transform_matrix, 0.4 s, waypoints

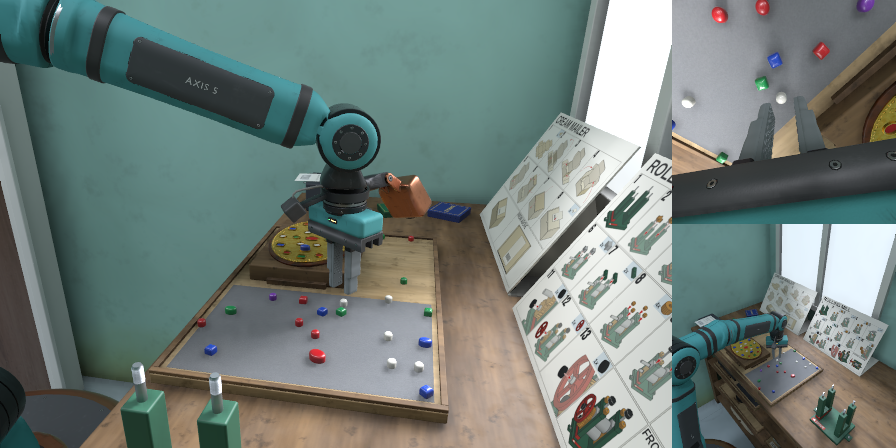R 540 366 56, 0 0 -100, -97 25 0, 22. Camera 858 -190 389, -48 80 -35, 86 52 1
matrix: -0.249 -0.968 -0.001 0.540 -0.968 0.249 0.002 0.366 -0.002 0.002 -1.000 0.056; gripper: 0.022

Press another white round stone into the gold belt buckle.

matrix: -0.208 -0.978 0.001 0.543 -0.978 0.208 0.001 0.365 -0.001 -0.001 -1.000 0.050
